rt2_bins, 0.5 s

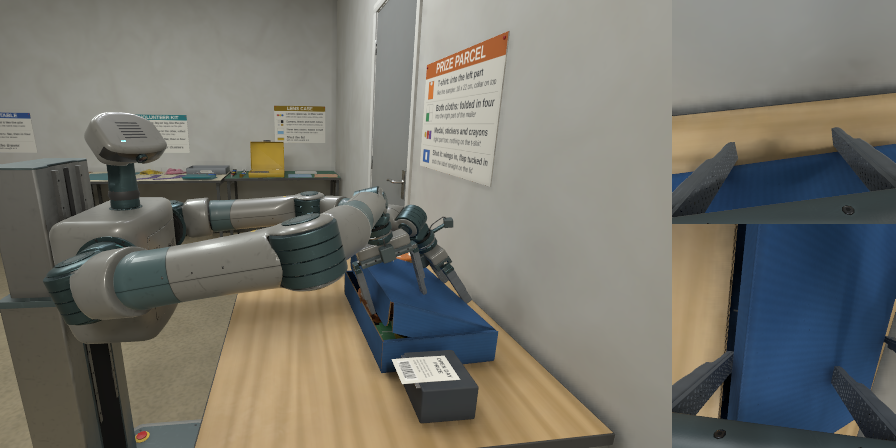R 701 -81 882, 31 2 -95, 95 6 31, 128. L 914 46 841, 58 3 -81, 6 -100 0, 125. Base. Camera 437 -907 1302, 12 96 -26, 99 -12 1

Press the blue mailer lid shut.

0 126 128 124 128 142 128 20 128 128 128 128 128 128 6 128 128 128
